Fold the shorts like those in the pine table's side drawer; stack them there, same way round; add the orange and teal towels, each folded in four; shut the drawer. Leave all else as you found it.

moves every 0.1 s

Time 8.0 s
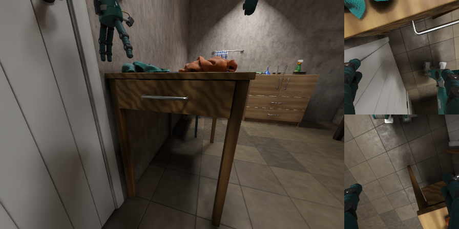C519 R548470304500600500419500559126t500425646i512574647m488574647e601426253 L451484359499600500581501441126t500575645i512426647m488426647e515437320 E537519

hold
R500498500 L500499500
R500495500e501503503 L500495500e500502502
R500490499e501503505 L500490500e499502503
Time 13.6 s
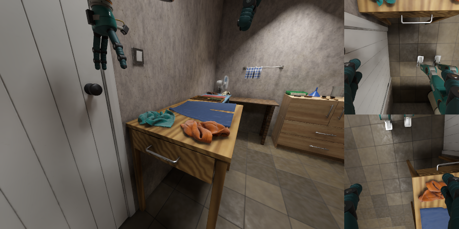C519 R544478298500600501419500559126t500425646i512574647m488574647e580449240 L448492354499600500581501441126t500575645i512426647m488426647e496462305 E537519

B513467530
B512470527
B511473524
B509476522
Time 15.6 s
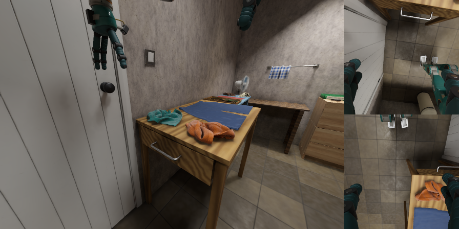C519 R544477298500600501419500559126t500425646i512574647m488574647e582449240 L448492354499600500581501441126t500575645i512426647m488426647e497461304 E537519

B510486533
B512483541
B515479548
B517477555
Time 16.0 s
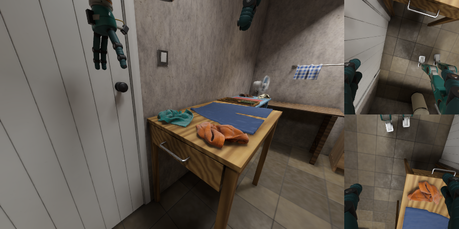C519 R544477298500600501419500559126t500425646i512574647m488574647e581449239 L448492354499600500581501441126t500575645i512426647m488426647e498461304 E537519

B519474562
B521472568
B522470572
B523469576
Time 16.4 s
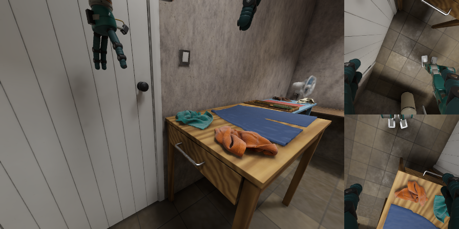C519 R544477298500600500419500559126t500425646i512574647m488574647e581449238 L448492354499600500581501441126t500575645i512426647m488426647e498461304 E537519

B525467579
B526466582
B526466583
B526467583
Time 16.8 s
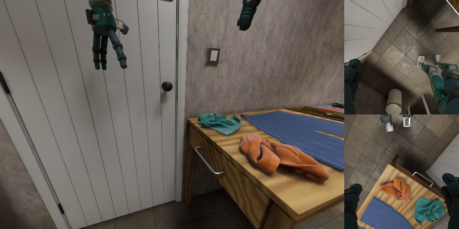C519 R544477298500600500419500559126t500425646i512574647m488574647e581449238 L448492354499600500581501441126t500575645i512426647m488426647e497461304 E537519

B526467582
B525467580
B524468577
B523470573
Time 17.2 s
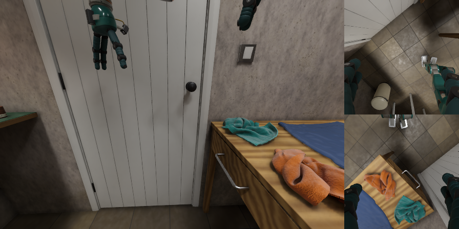C519 R544477298500600500419500559126t500425646i512574647m488574647e581449238 L448492354499600500581501441126t500575645i512426647m488426647e497461304 E537519

B521472569
B519474564
B517476557
B515478550
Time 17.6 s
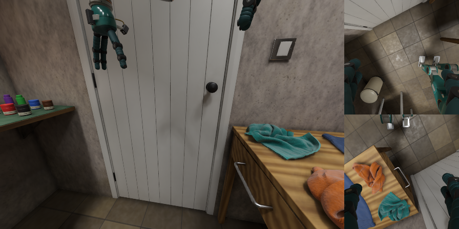C519 R544477298500600500419500559126t500425646i512574647m488574647e581449239 L448492354499600500581501441126t500575645i512426647m488426647e497461304 E537519

B513482543
B510485536
B508489527
B505492518
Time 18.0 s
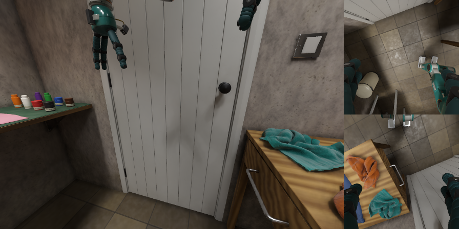C519 R544478298500600501419500559126t500425646i512574647m488574647e582449240 L448492354499600500581501441126t500575645i512426647m488426647e497461304 E537519

B503496509
hold
B500500501
B500499503
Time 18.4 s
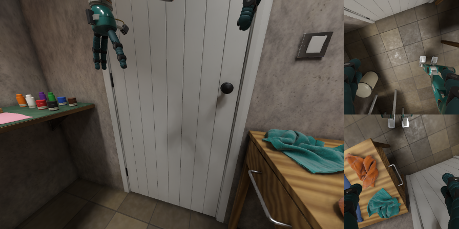C519 R544477298500600501419500559126t500425646i512574647m488574647e582449241 L448492354499600500581501441126t500575645i512426647m488426647e497461304 E537519

B501498505
B502497506
B503496507
B503496509
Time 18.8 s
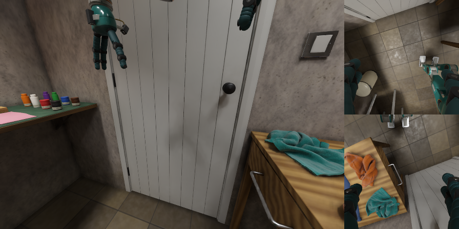C519 R544477298500600501419500559126t500425646i512574647m488574647e582449240 L448492354499600500581501441126t500575645i512426647m488426647e497461304 E537519

B503495511
B503495512
B504495513
B504494514
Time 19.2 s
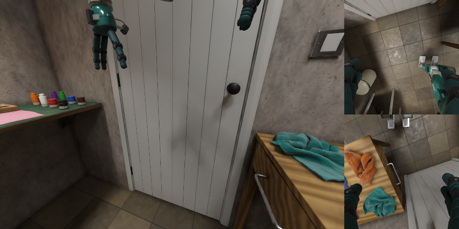C519 R544477298500600501419500559126t500425646i512574647m488574647e582449240 L448492354499600500581501441126t500575645i512426647m488426647e497461304 E537519

B504493514
B504493515
B505493516
B505493517
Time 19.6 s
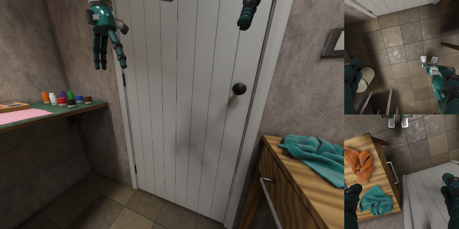C519 R544477298500600501419500559126t500425646i512574647m488574647e582449240 L448492354499600500581501441126t500575645i512426647m488426647e497461304 E537519

B505493518
B505493518
B505492518
B505492518
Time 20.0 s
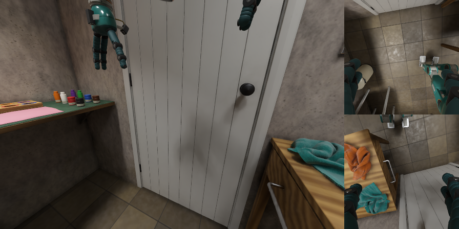C519 R544477298500600501419500559126t500425646i512574647m488574647e582449240 L448492354499600500581501441126t500575645i512426647m488426647e497461304 E537519

B505492517
B505493517
B505493517
B505493517
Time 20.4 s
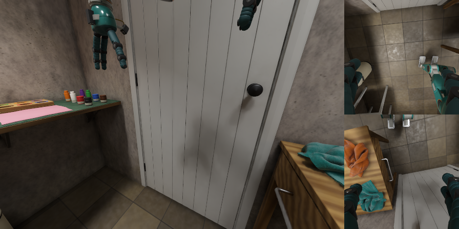C519 R544477298500600501419500559126t500425646i512574647m488574647e582449240 L448492354499600500581501441126t500575645i512426647m488426647e497461304 E537519

B505493516
B504493515
B504494514
B504494514
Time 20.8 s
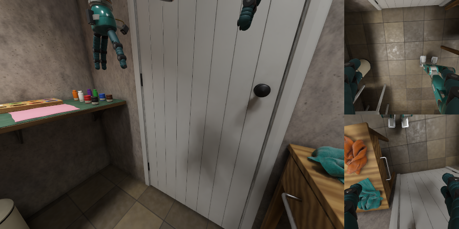C519 R544477298500600501419500559126t500425646i512574647m488574647e582449240 L448492354499600500581501441126t500575645i512426647m488426647e497461304 E537519

B504495513
B503495511
B503496509
B502496508
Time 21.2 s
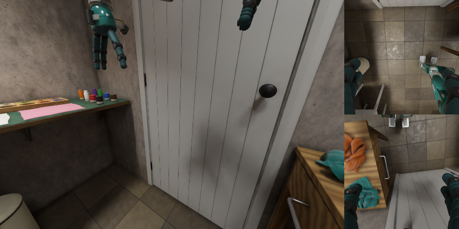C519 R544477298500600501419500559126t500425646i512574647m488574647e582449241 L448492354499600500581501441126t500575645i512426647m488426647e497461304 E537519

B502497507
B502498506
B501499504
B500499503
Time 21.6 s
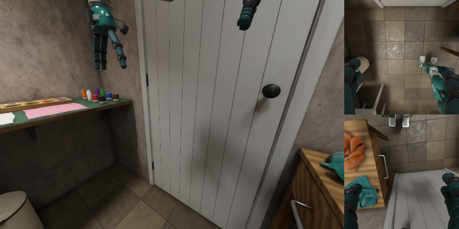C519 R544478298500600501419500559126t500425646i512574647m488574647e582449241 L448492354499600500581501441126t500575645i512426647m488426647e497461304 E537519

hold
hold
hold
hold
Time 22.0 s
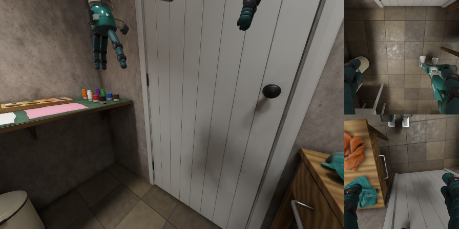C519 R544477298500600501419500559126t500425646i512574647m488574647e582449241 L448492354499600500581501441126t500575645i512426647m488426647e497461304 E537519

hold
hold
hold
hold
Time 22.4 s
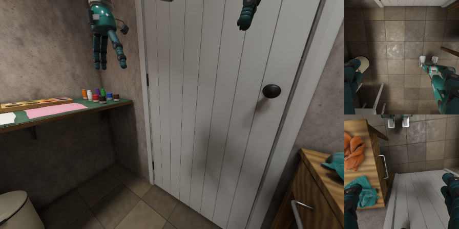C519 R544477298500600501419500559126t500425646i512574647m488574647e582449241 L448492354499600500581501441126t500575645i512426647m488426647e497461304 E537519

hold
hold
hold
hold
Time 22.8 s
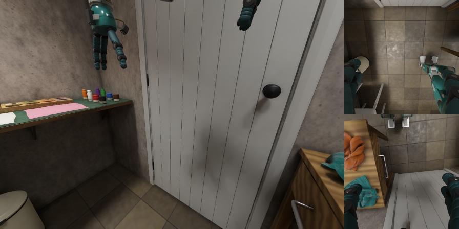C519 R544477298500600501419500559126t500425646i512574647m488574647e582449241 L448492354499600500581501441126t500575645i512426647m488426647e497461304 E537519

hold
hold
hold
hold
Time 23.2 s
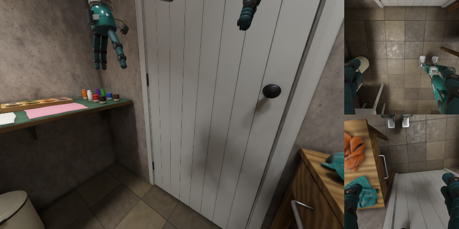C519 R544477298500600501419500559126t500425646i512574647m488574647e582449241 L448492354499600500581501441126t500575645i512426647m488426647e497461304 E537519

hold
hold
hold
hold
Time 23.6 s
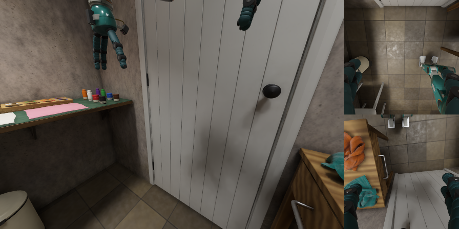C519 R544477298500600501419500559126t500425646i512574647m488574647e582449241 L448492354499600500581501441126t500575645i512426647m488426647e497461304 E537519

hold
E498501
E482511
E452528
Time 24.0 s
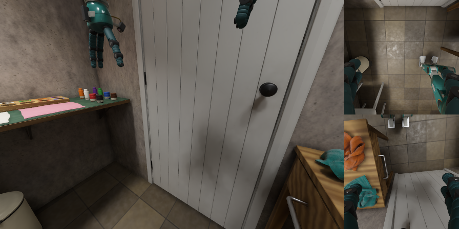C521 R541477300500600501417500556126t500425646i512574647m488574647e582449244 L443492352499600500583501444126t500575645i512426647m488426647e494461304 E535520

E419547
E395561
E388565
E401557
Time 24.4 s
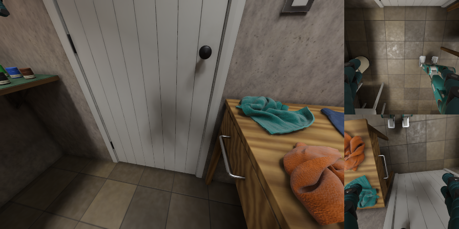C535 R508472311500600501401500517126t500425646i512574647m488574647e568443277 L397486319499600500599501483126t500575645i512426647m488426647e463456296 E510534

E432539
hold
hold
hold
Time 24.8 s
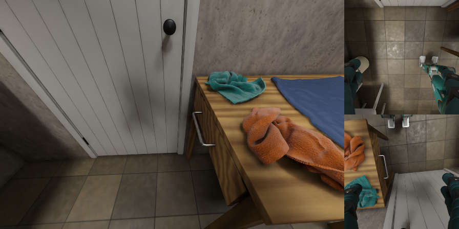C541 R494470312500600501400500500126t500425646i512574647m488574647e559441288 L383484300499600500600501500126t500575645i512426647m488426647e452453289 E500540

hold
hold
hold
hold
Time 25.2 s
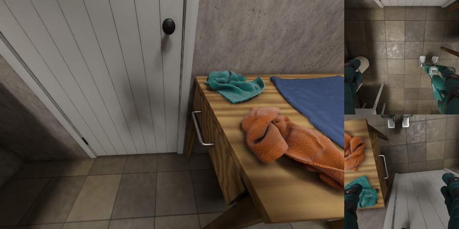C541 R493470312500600501400500500126t500425646i512574647m488574647e558441288 L383484300499600500600501500126t500575645i512426647m488426647e452453289 E500540

hold
L499501500500501501500
L497502499499503502500
L495503499498504503500e498510501
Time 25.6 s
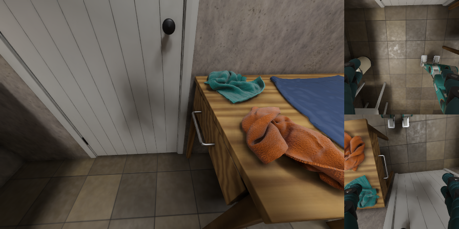C541 R493470312500600501400500500126t500425646i512574647m488574647e558441288 L382485300497600499600503498126t500575645i512426647m488426647e452454289 E500540

L494503499498506504500e497514502
L493504498497508505500e497517502
L491506498496509506500e497520501
L490506498495511507500e496523500
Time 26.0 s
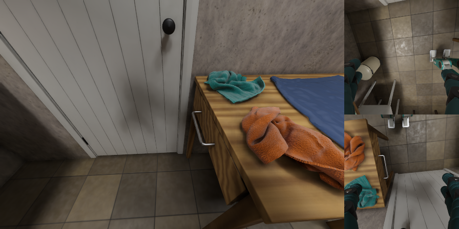C541 R493469312500600501400500500126t500425646i512574647m488574647e558441288 L379487299489599494598510485126t500575645i512426647m488426647e451461290 E500540

L489507498494514508500e496526500
L489509498492516509500e496530499
L489509499491517509500e496533498
L490509500489519509500e495534496
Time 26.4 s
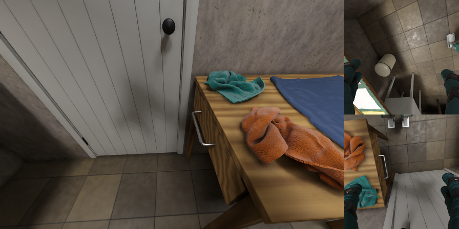C541 R493470312500600501400500500126t500425646i512574647m488574647e558441288 L374490298474596487590519460126t500575645i512426647m488426647e449473290 E500540

L491512499487521509500e495538494
L492513500486523509500e495540491
L493515501483525508500e494542488
L495517503480527507500e494543485
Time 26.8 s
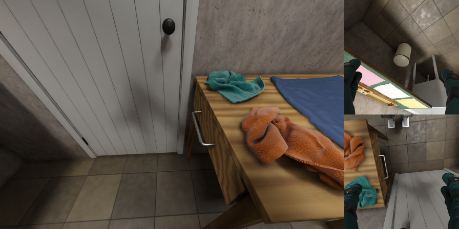C541 R493469312500600501400500500126t500425646i512574647m488574647e558441288 L370496298456587478567515427126t500575645i512426647m488426647e447491286 E500540

L497521504478529507500e494545482
L500524504477530506500e495546478
L502527504475531504500e494545475
L504530504473531503500e494544471
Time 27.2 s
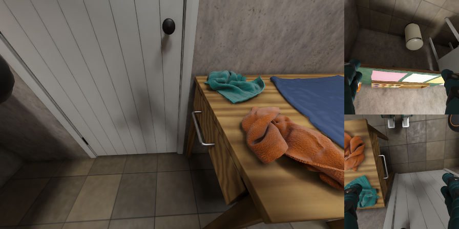C541 R493469312500600501400500500126t500425646i512574647m488574647e558441288 L370506300438574472527487405126t500575645i512426647m488426647e444510277 E500540

L506535505474531503500e493543467
L506538508478531502500e491541463
L506541512484531502500e488538461
L507541517494529501500e484535460
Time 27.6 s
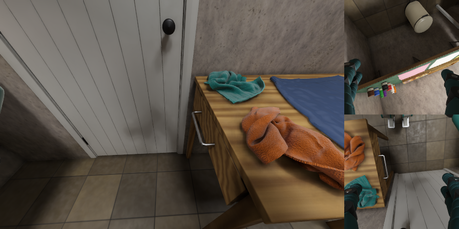C541 R493470312500600501400500500126t500425646i512574647m488574647e558441288 L372523304425565484485460410126t500575645i512426647m488426647e441528261 E500540

L509536521504525498500e480528463
L512528523512521495500e479521468
L517521525517518493500e479516472
L522517525519516491500e478512474
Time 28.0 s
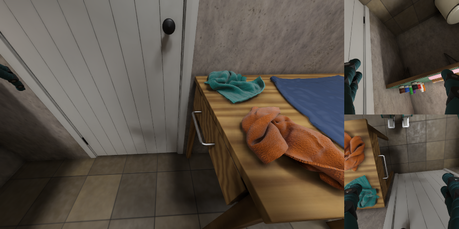C541 R493470312500600500400500500126t500425646i512574647m488574647e558441289 L379535315430569518455478413126t500575645i512426647m488426647e432538247 E500540

L527513525519514489500e477508477
L533510524518514486500e477506479
L539509521517514484500e477504481
L544508518515513482500e477502483
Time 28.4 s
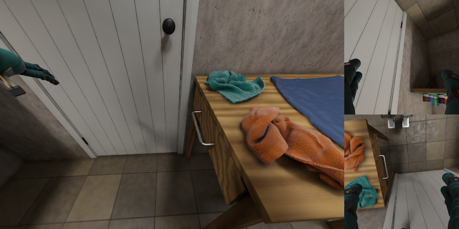C541 R493470312500600500400500500126t500425646i512574647m488574647e558441289 L394540325452573549437510423126t500575645i512426647m488426647e423541237 E500540

L548507514513513481500e477500485
L550507510510513480500e477498486
L552507504507512479500e478496488
L552507498504510478500e478495490
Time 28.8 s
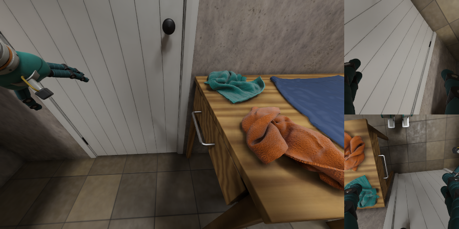C541 R493469312500600501400500500126t500425646i512574647m488574647e558441288 L417544329484575564432538438126t500575645i512426647m488426647e413540231 E500540

L551509493501509478500e479494491
L548510488498508478500e479494492
L545508485496507479500e481493493
L541509481494506480500e482493494
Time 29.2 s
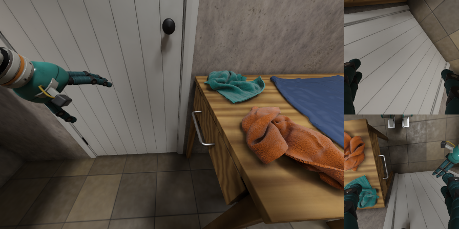C541 R493470312500600500400500500126t500425646i512574647m488574647e558441289 L439549322514578561439555443126t500575645i512426647m488426647e405538227 E500540

L537507479493505482500e483492495
L532508477491504484500e485493495
L528507478491503485500e487494495
L524506478491502487500e489494496
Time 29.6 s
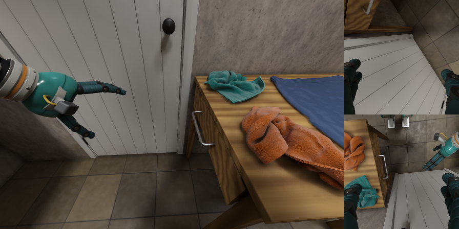C541 R493469312500600501400500500126t500425646i512574647m488574647e558441289 L453552312536579550450561438126t500575645i512426647m488426647e399535224 E500540

L520505480491502489500e491495496
L516504483492501491500e492495497
L513504485493501493500e493496497
L509503488495501495500e495497498
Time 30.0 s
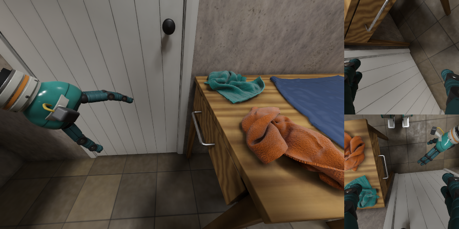C541 R493470312500600501400500500126t500425646i512574647m488574647e558441288 L460554305546579541457560433126t500575645i512426647m488426647e395533223 E500540

L506501492497500496500e496498499
L504501496498500498500e498499499
hold
hold
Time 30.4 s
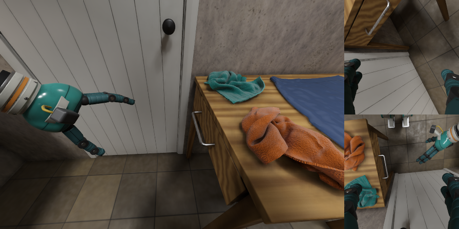C541 R493469312500600501400500500126t500425646i512574647m488574647e558441288 L461554303548579539458559431126t500575645i512426647m488426647e394533222 E500540

hold
hold
L503501502501502500500t500494500i500506500m500506500
L508503503502504500500t500488500i500512500m500512500
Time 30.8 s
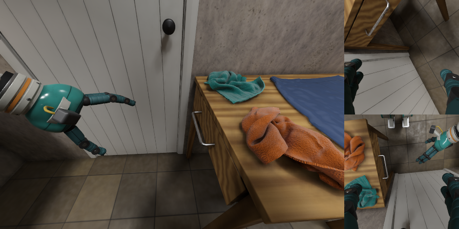C541 R493470312500600501400500500126t500425646i512574647m488574647e558442288 L462555304549578538457560433124t500571646i512430647m488430647e395533223 E500540

L513504505504506500500t500489500i500512500m500512500
L517505508505508500500t500491500i500511500m500511500
L519505508505509500500t500493500i500511500m500511500
L519506508505509500500t500494500i500511500m500511500
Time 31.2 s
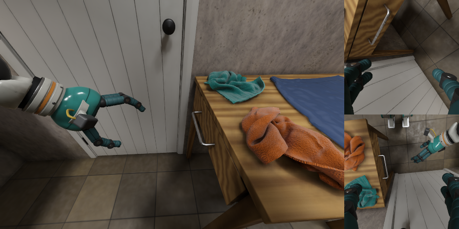C541 R493470312500600501400500500126t500425646i512574647m488574647e558441288 L470557307553576538449564442097t500559646i512445647m488445647e397534226 E500540

L519506508505509500500t500494500i500511500m500511500
L519506508505509499500t500493500i500511500m500511500
L518505508505509499500t500493500i500511500m500511500
L518505508505509500500t500492500i500511500m500511500
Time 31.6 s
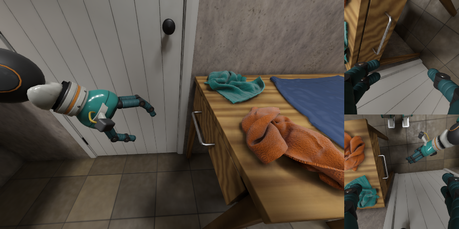C541 R493470312500600501400500500126t500425646i512574647m488574647e558441288 L478560310559573536443568455075t500551646i512458647m488458647e400534231 E500540

L519506508505509500500t500491500i500512500m500512500
L519506508505509500500t500491500i500511500m500511500
L519506508505509500500t500491500i500505500m500505500
L518505508505509500500t500490500i500504500m500504500
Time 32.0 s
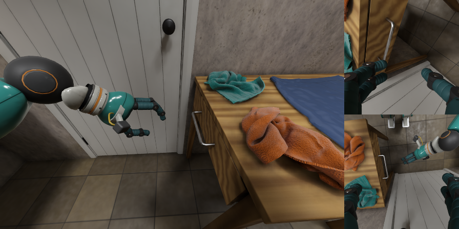C541 R493470312500600501400500500126t500425646i512574647m488574647e558441288 L486562314563570533437571468054t500540646i512469647m488469647e404534236 E500540

L518506508505509499500t500489500
L518506508505509499500t500494499i500507499m500507499
L519505508505509500500t500497500i500501500m500501500
L519505508505509500500t500498500
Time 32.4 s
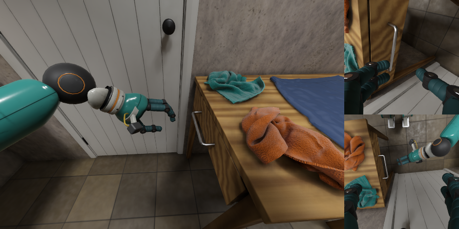C541 R493470312500600501400500500126t500425646i512574647m488574647e558441288 L494564317568568529434573482042t500532646i512473647m488473647e408533242 E500540

L519507508505509500500t500498500i500498500m500498500
L519508508505508500500
L519510508504506500500
L520512508503504500500
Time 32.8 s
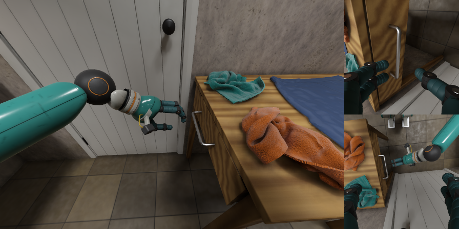C541 R493470312500600501400500500126t500425646i512574647m488574647e558441288 L503568321571566526433574494042t500531646i512471647m488471647e414533247 E500540

L520515508
L521517508
L521519507500500500500
L520518507
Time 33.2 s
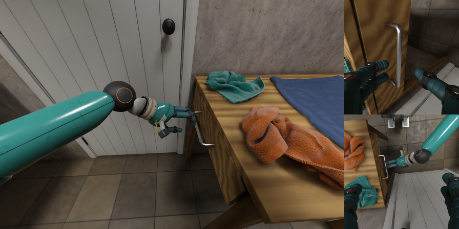C541 R493470312500600501400500500126t500425646i512574647m488574647e558441288 L512576324571565525433574496042t500530646i512471647m488471647e423533251 E500540

L516515506
L512511504
L506505502
hold
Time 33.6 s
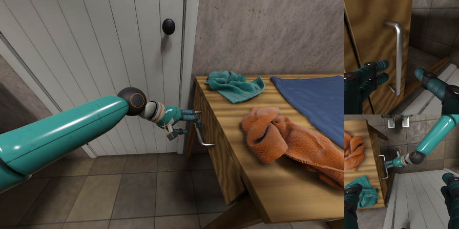C541 R493470312500600501400500500126t500425646i512574647m488574647e558441288 L516580326571565526433574496042t500530646i512471647m488471647e428533253 E500540

L500500500
hold
L500501500t500495500i500504500m500504500
L501502501i500505500m500505500
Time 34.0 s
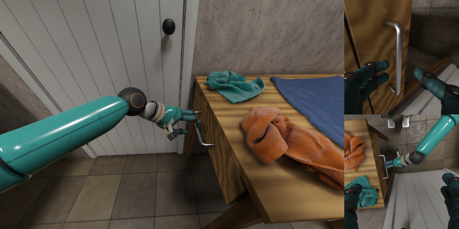C541 R493470312500600501400500500126t500425646i512574647m488574647e558441288 L516580326571566526433574496038t500528646i512473647m488473647e428533253 E500540

L503503501t500494500i500505500m500505500
L505503501t500498500i500501500m500501500
L505504501t500492498i500505499m500505499
L504504502t500498500i500501500m500501500
